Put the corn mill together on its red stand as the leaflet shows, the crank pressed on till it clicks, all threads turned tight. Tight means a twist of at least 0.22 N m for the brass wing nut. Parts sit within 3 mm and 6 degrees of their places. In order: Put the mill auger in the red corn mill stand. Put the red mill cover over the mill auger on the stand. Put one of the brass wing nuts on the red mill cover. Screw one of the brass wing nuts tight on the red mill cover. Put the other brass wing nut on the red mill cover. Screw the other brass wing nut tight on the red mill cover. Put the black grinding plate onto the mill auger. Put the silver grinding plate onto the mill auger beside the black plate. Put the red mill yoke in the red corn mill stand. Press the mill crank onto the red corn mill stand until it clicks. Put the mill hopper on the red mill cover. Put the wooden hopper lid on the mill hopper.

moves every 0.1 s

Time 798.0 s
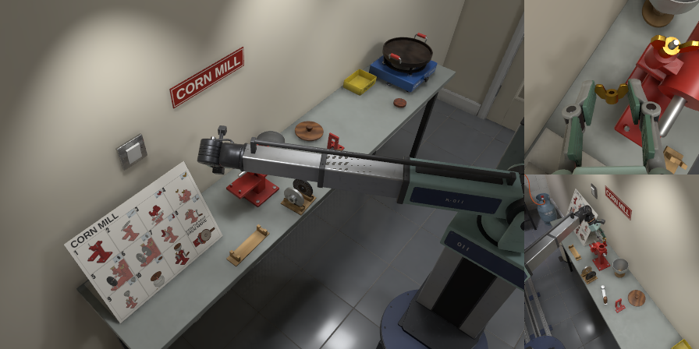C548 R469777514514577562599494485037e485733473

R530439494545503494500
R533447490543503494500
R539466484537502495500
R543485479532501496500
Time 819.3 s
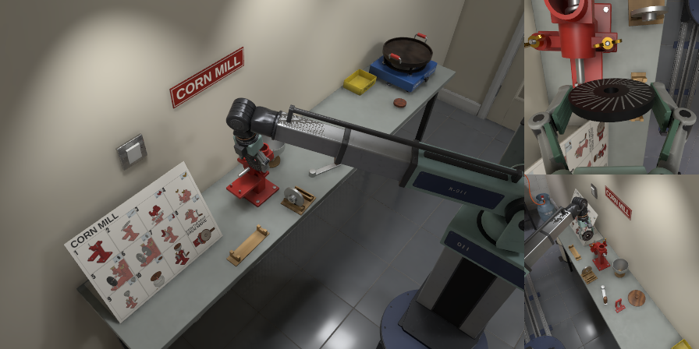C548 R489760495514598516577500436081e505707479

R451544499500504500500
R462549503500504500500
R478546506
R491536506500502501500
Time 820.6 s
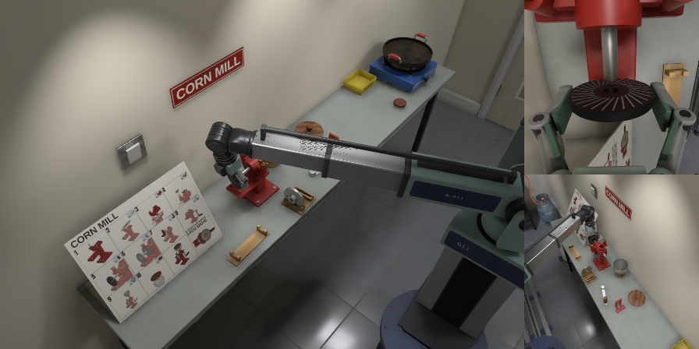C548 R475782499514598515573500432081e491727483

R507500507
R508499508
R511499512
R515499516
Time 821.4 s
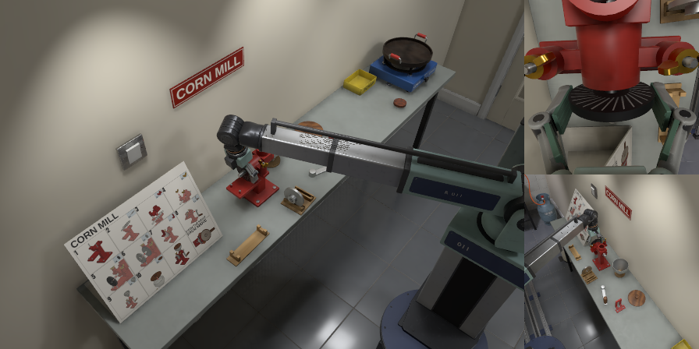C548 R483783507514598515573500432081e499727490

hold
R502499502
hold
hold
R501500500500500500514
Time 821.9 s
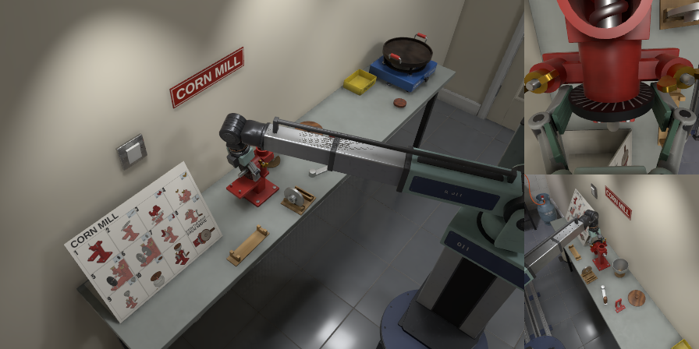C548 R485783509514598515573500432081e500727491

hold
hold
hold
R500495500
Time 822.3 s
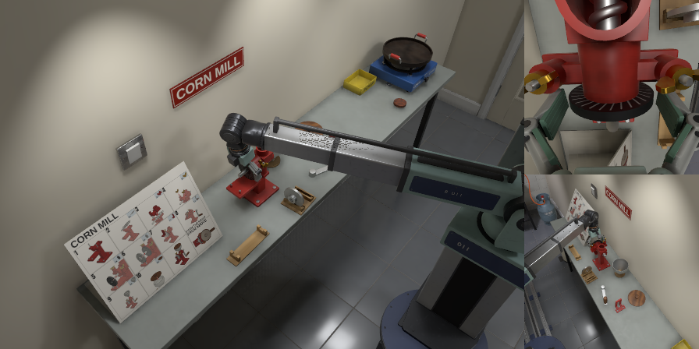C548 R485783509514598515573500432095e500727491

R500485500
R507473497498499501500
R519463492495497504500
R534460489493496505500
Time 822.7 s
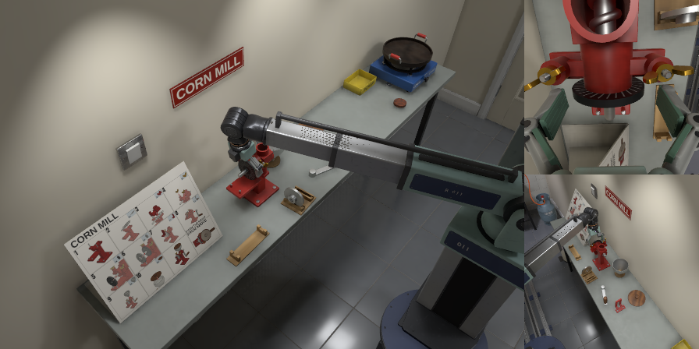C548 R487775508513598514574500433095e503721491

R546460489492495507500
R552469492492496506500
R555479495493496506500
R552498497494497505500
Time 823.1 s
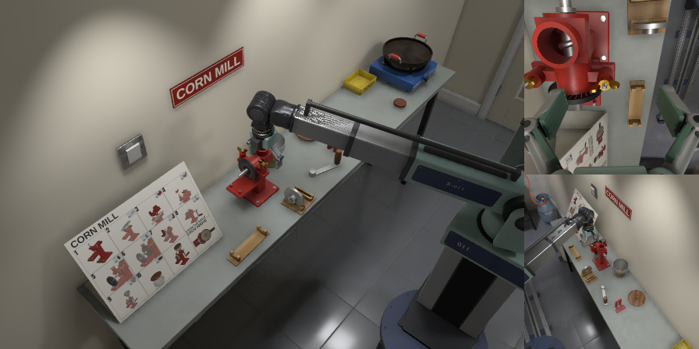C548 R501765505505600506577500436095e523710492

R547520497496498504500
R539540496497498502500
R532551495498499501500
R525556495
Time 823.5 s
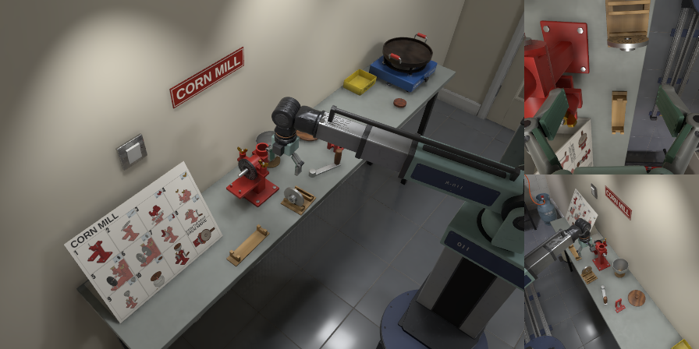C548 R517774503501600501579500439095e539719492

R521558495499500501500
R517553495
R513544496
R508529497
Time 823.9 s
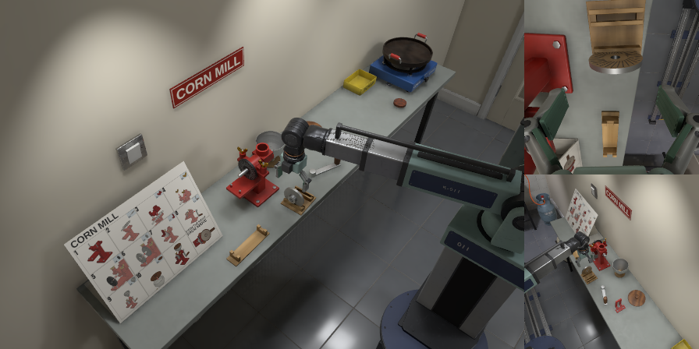C548 R524792502500600500579500439095e546734491

R504516498
hold
hold
hold
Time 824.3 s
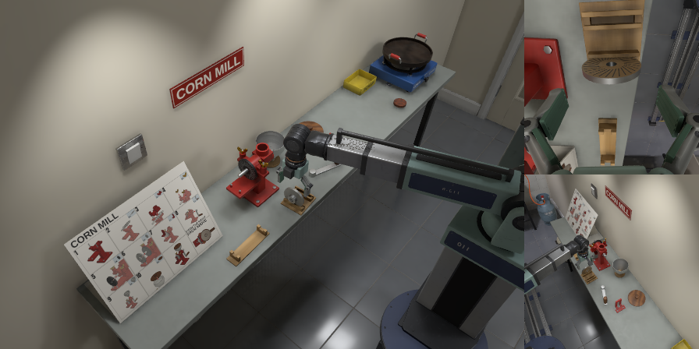C548 R525796501500600500579500439095e547738490

R500507500
R500515500
R500524500
R500528500
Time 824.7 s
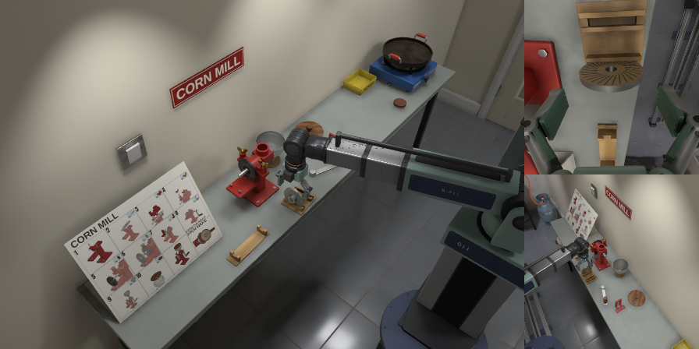C548 R525801501500600500579500439095e547741490

R500529500
R500528500
R500523500
R500517500
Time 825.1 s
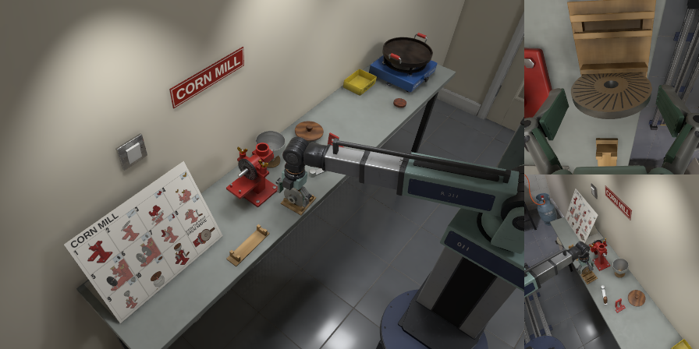C548 R525810501500600500579500439095e547749490

R500510500
hold
hold
R500500500500500500460
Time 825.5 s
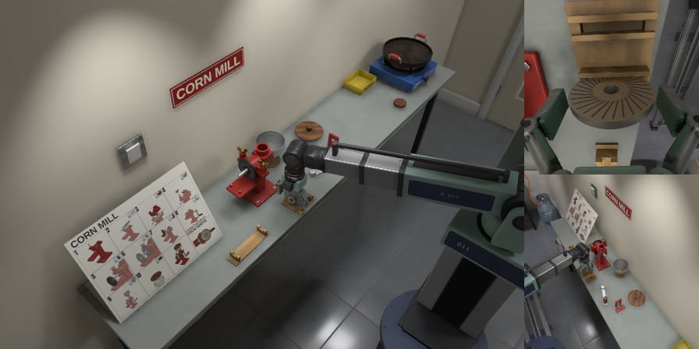C548 R525812501500600500579500439095e547751490

R500500500500500500460
R500500500500500500460
R500500500500500500460
R500500500500500500490
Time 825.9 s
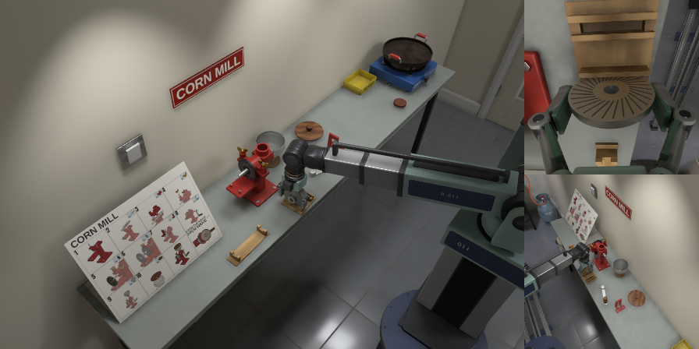C548 R525812501500600500579500439081e547751490

R500500500500500500490
R500500500500500500490
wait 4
R500491500
R500480500
R499465498
R499453497
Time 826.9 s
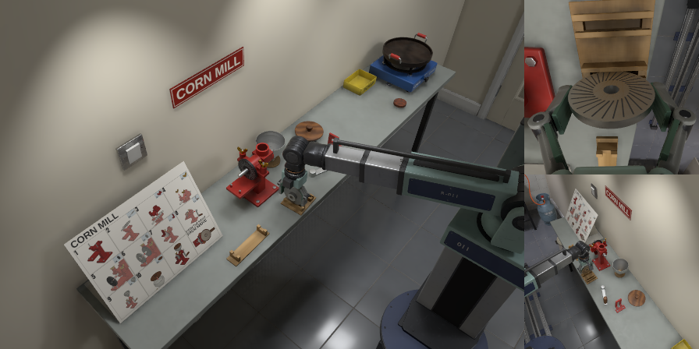C548 R524807501500600500579500439081e547747490

R498444494
R497437493500501500500
R496434492
R495432491500502500500
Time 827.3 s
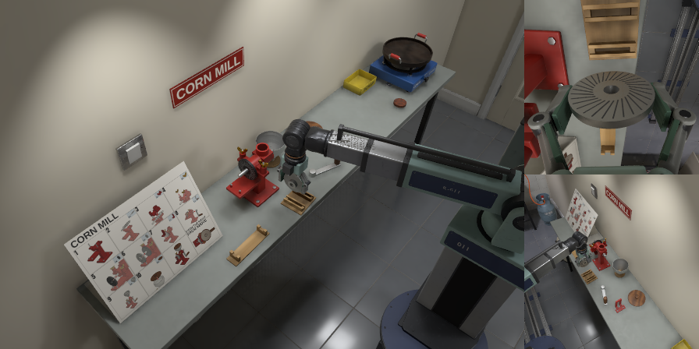C548 R523787499500600500578500438081e546730488

R491433491
R485435490500502500500
R473443490500502500500
R460454490500503500500
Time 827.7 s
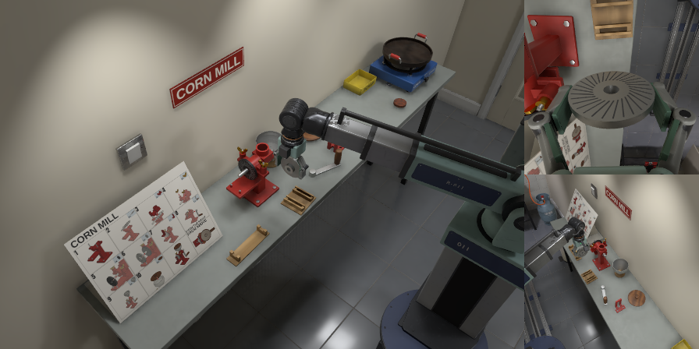C548 R519765496499600500577501436081e542712486

R448472491
R439489493500503500500
R435505494499503500500
R435514495
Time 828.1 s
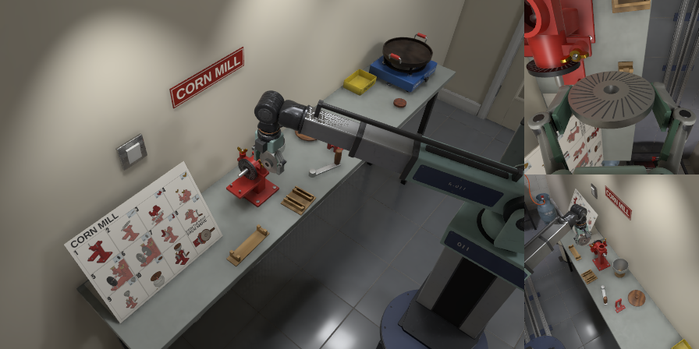C548 R503759493500600500575500434081e523706485

R437522498500502500500
R440527501
R449535505
R459540508500501500500
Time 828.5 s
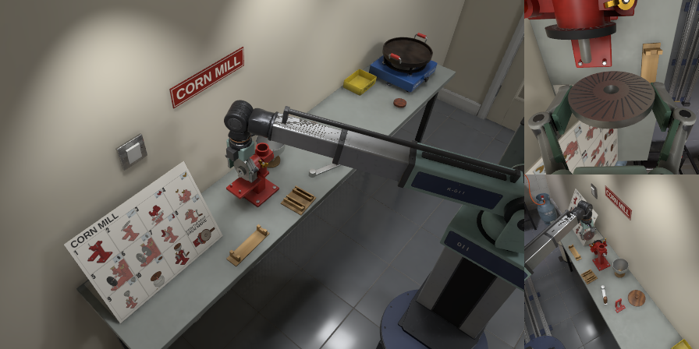C548 R480768493500600500574500432081e503713486

R476539509
R489532509
R498520506
hold
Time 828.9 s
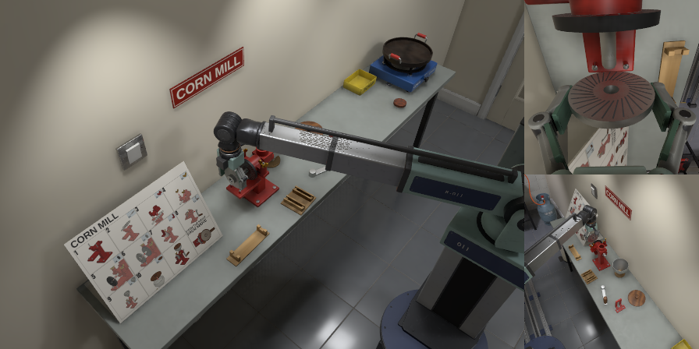C548 R473780496500600500573500432081e497724488

hold
hold
hold
R504502504
R506505507
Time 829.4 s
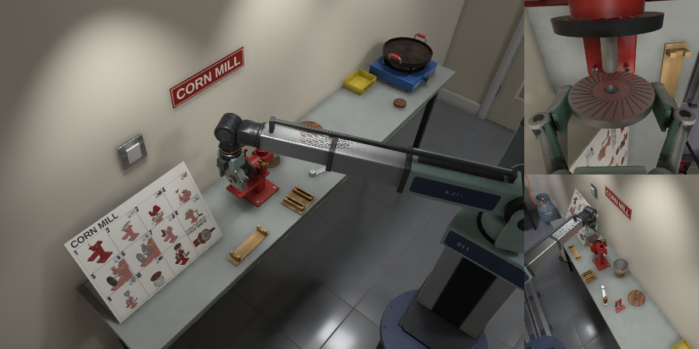C548 R474781496500600500573500432081e497725489

R508505509
R508502509
R510500510
R512499512
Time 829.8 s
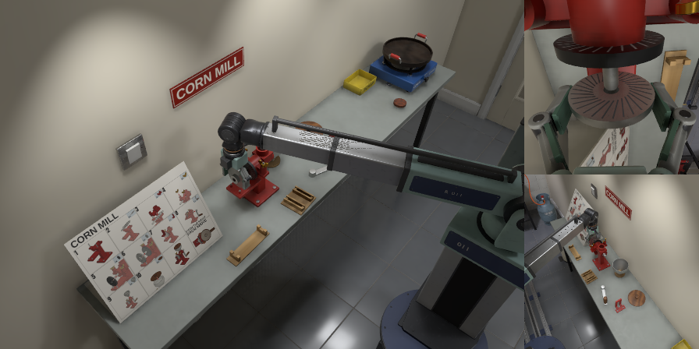C548 R476782500500600500573500432081e500726491

R514499515
R516498517
R514498515
R511499512
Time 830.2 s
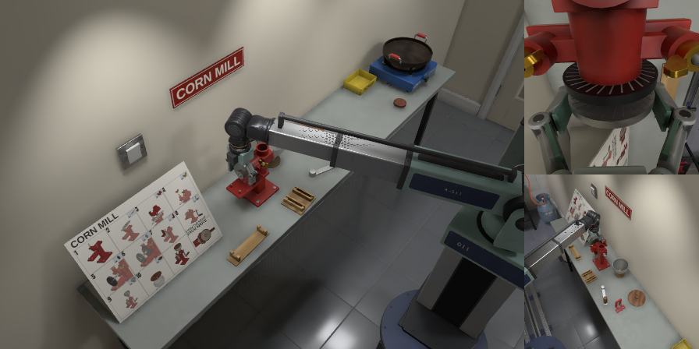C548 R481782505500600500573500432081e505726496

R506499507
R503499503
hold
hold
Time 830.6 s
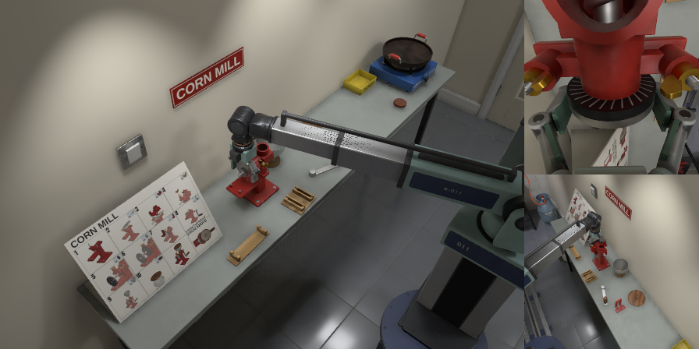C548 R483782507500600500573500432081e506726497

hold
R500500500500500500514
hold
hold
hold
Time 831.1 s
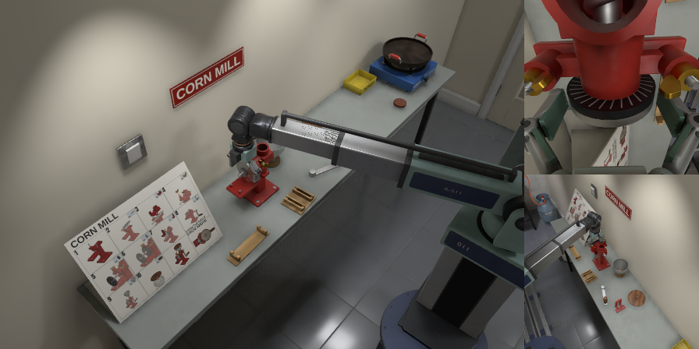C548 R483782507500600500573500432095e506726497

R500494500
R501484500500499500500
R503469499500493500494
R507455498500484500500
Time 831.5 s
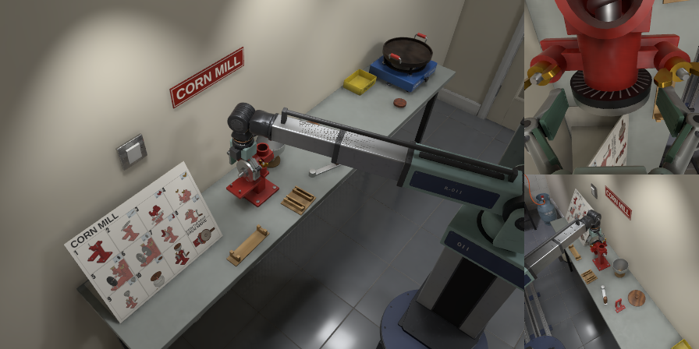C548 R483778506500600500575500433095e506722497

R512448499500474500489
R518449503500467500500
R525460511500461500496
R533474520500457500500
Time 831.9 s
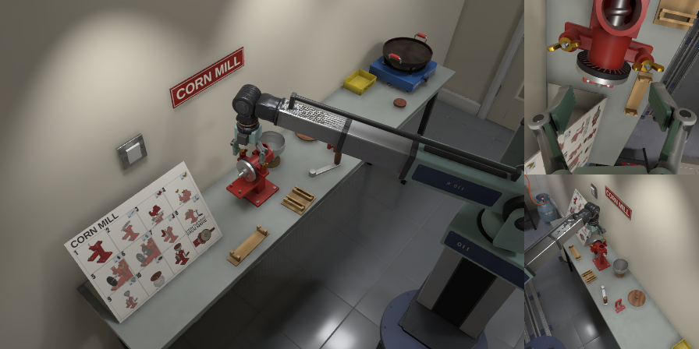C548 R488761507500600500593500463079e511708498

R539487528500455500500
R543496533500454500497
R546503536500454500495
R548508539500453500500
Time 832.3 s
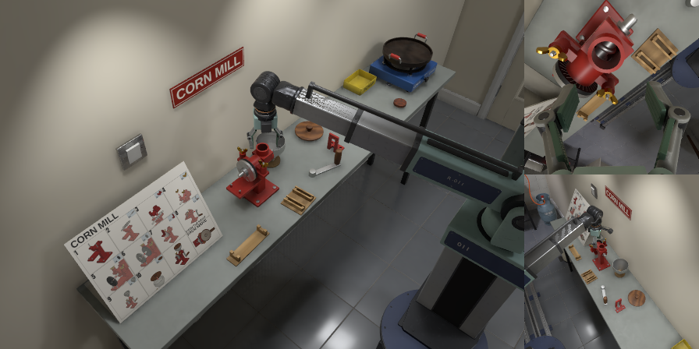C548 R502758517499600500599501514074e525705506

R549512540500453500500
R549515542500453500500
R549517542501453499496
R549518543501453499500
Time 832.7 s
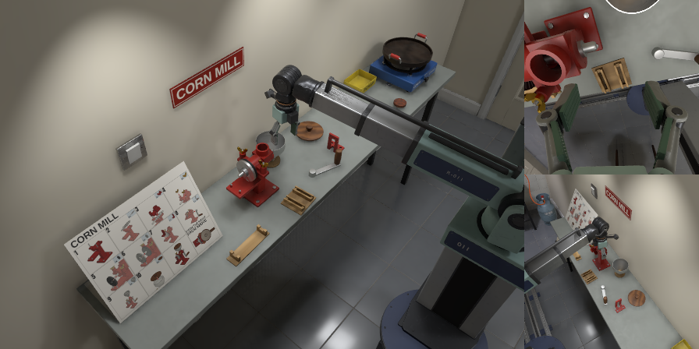C548 R519763531499600499577501563070e540709518

R549519542501453500500
R549521542500453500500
R548522541500453500496
R548523541501453500500
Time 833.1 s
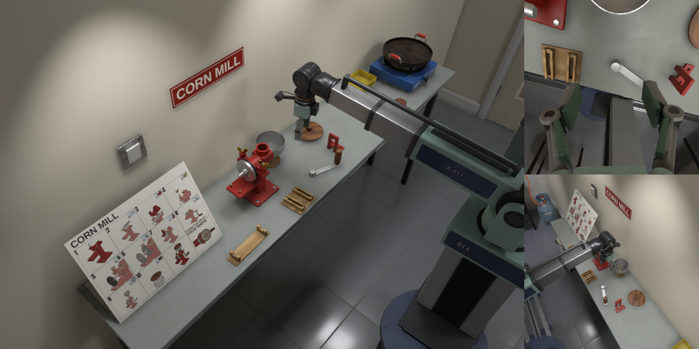C548 R535770545499600499533501594066e554715529

R547525540501454500500
R547526539501454500500
R545527539501454500500
R544529538501454499500
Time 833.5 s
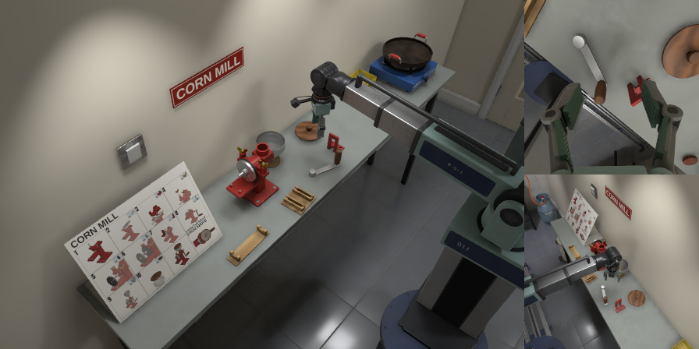C548 R551778559499600500481500598066e568723540

R542529537501455499497
R541530535500457499500
R535526530500463500500
R527521523500471500500
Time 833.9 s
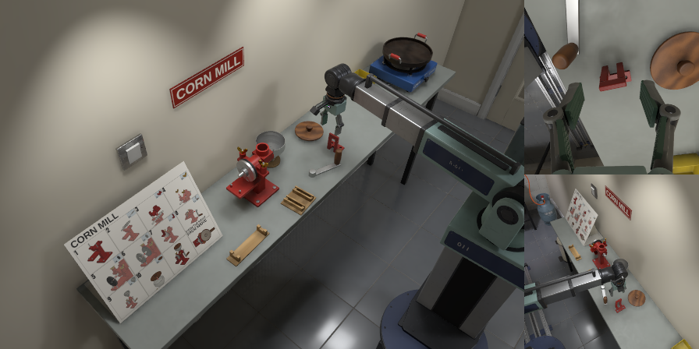C548 R565788571500600499436500577064e580731551

R517513514501481500500
hold
hold
R501501500
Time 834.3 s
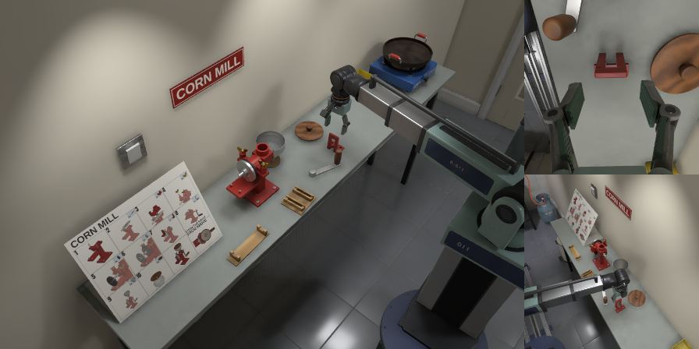C548 R569792574500600500424500565064e583734554

hold
hold
R500507500500501500500
R500514500
R500522500
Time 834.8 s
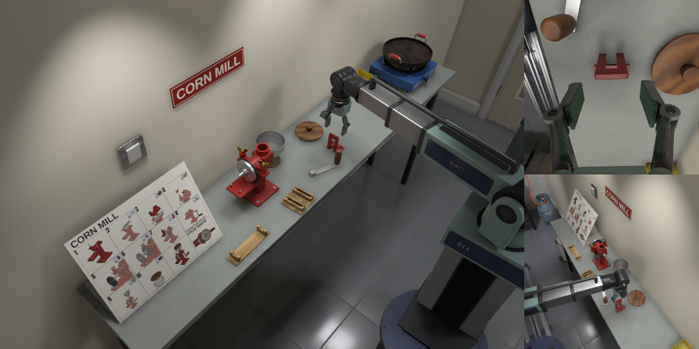C548 R569794574500600500425500566063e584736553

R500526500500501500500
R500524500
R500519500
R500511500
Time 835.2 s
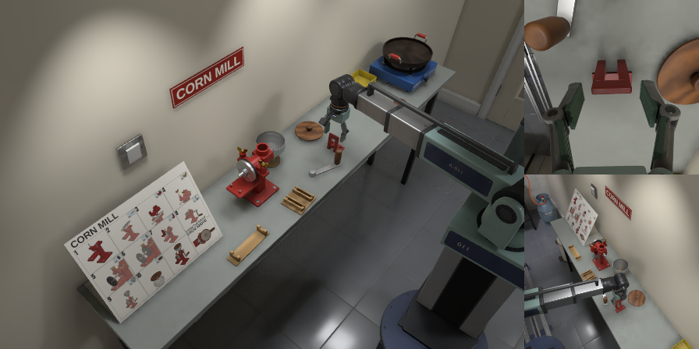C548 R569802574500600500425500566064e584742553

hold
R500502500
R500501500500500500460
R500500500500500500460
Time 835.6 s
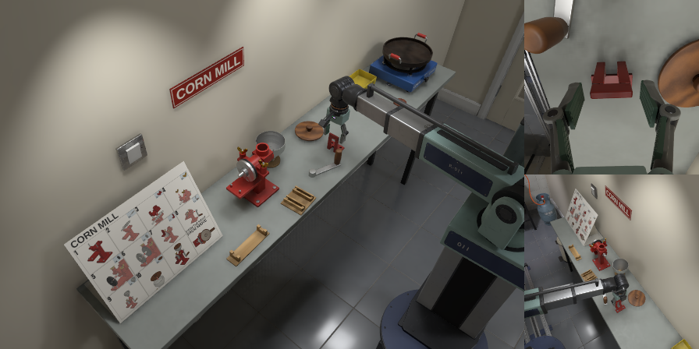C548 R569803574500600500425500566064e584744553

R500500500500500500460
R500500500500500500460
R500500500500500500460
R500500500500500500490
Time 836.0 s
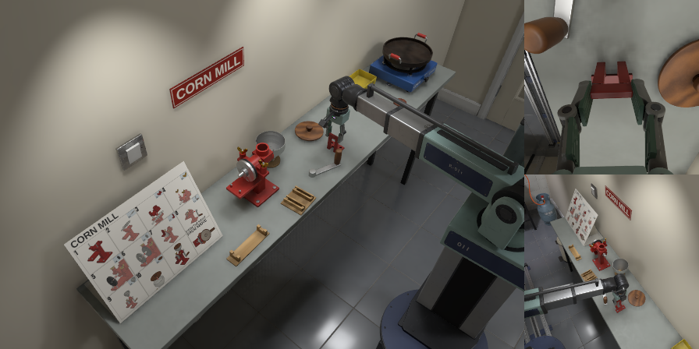C548 R569803574500600500425500566043e584744553

R500500500500500500490
R500500500500500500490
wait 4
R499489499500502500500
R497477497500505500500
R491462491500515500500
R485452484500525500500
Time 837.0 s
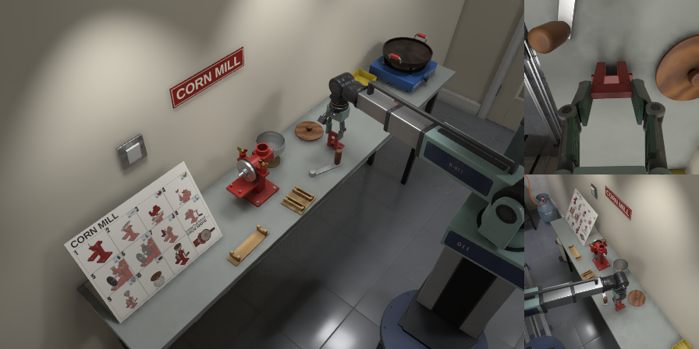C548 R568797573500600500429500571043e583738553

R479446477499534500500
R476443474499538500500
R474442472500541500500
R473444471500542500500
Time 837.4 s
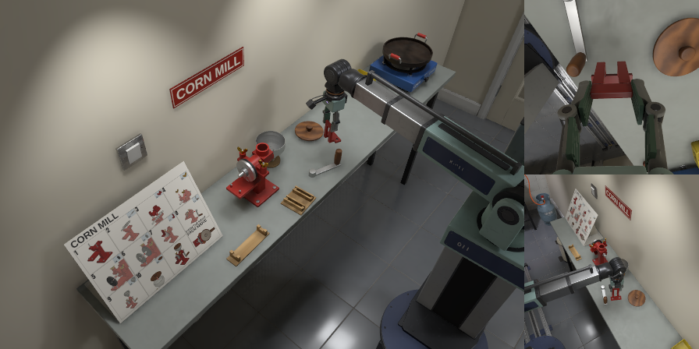C548 R561778565500600500464500593043e576723546

R469448468500544500500
R465453466500545500500
R461459463500546500500
R458463460500546500500
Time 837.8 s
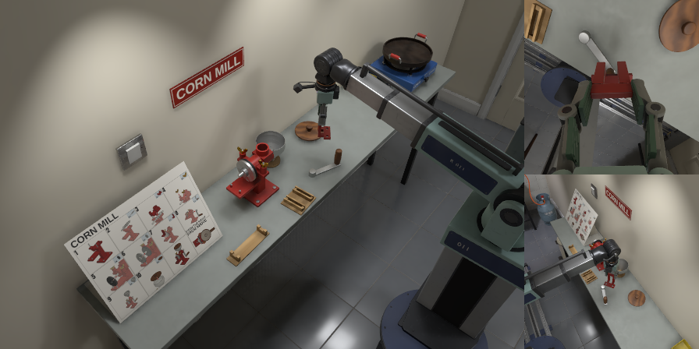C548 R549762554500600500515499599043e567709536

R456468458500546501500
R454473457499546501500
R452477457499546501500
R451480456499545500500
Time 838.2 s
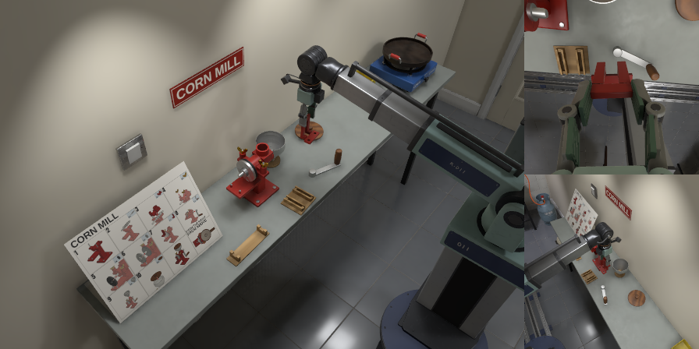C548 R534752540500600500563500578043e553700524

R450483456500544500500
R450485455500544500500
R449487455500544501500
R449489455500543501500
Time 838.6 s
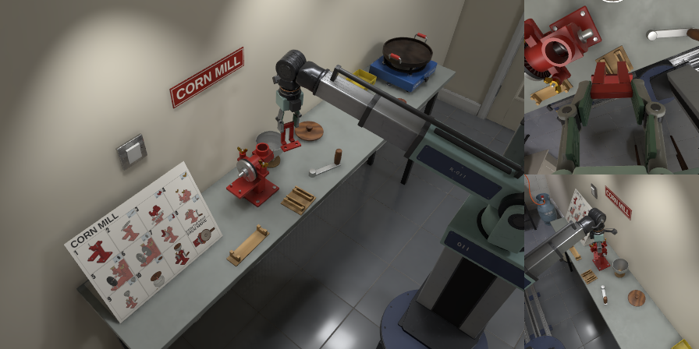C548 R517747525500600501593500537043e538695512

R448491455499543501500
R448492455499543500500
R447495456499544500500
R447498457500544500500
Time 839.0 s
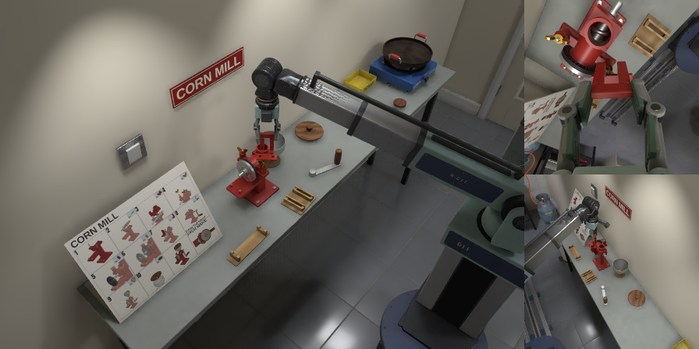C548 R500744510500600500599500488043e522693500

R447504459500543501500
R448512463500541501500
R456524475500533501500
R466535487500524500500
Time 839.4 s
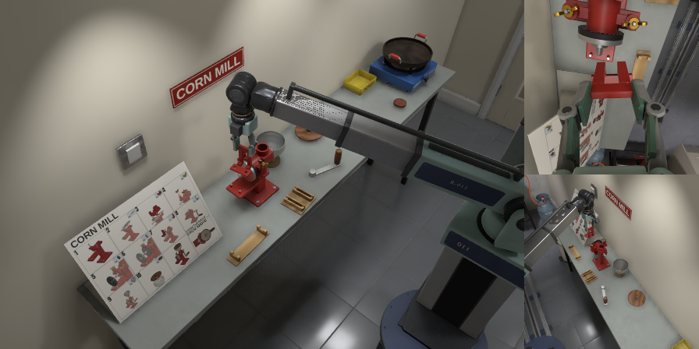C548 R482748497500600501583500444043e505696489

R477545499500515500500
R486550505499510500500
R493545508
R499535507
